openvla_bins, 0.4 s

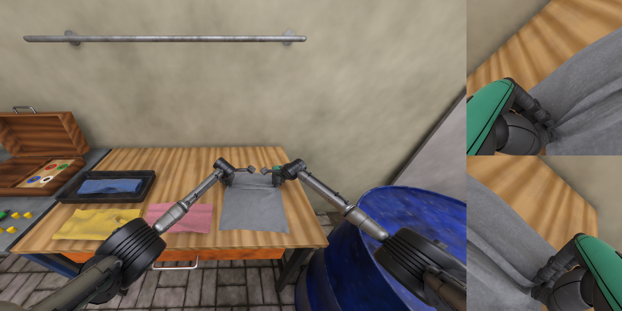R 203 137 756, 1 79 62, -1 -62 79, 0, tips 16 36 125, 21 49 125, 4 49 125, -13 47 122, -27 49 109. L -17 135 757, 0 79 61, 1 61 -79, 0, tips 17 -39 125, 20 -53 126, 3 -52 125, -13 -47 121, -27 -49 109. Base. Head 0 34. Camera 1389, 0 -79 -61

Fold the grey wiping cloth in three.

127 120 108 138 128 128 0 128 128 128 128 128 128 128 128 128 128 128 128 128 128 128 127 120 107 138 128 128 0 128 128 128 128 128 128 128 128 128 128 128 128 128 128 128 128 128 128 128 128
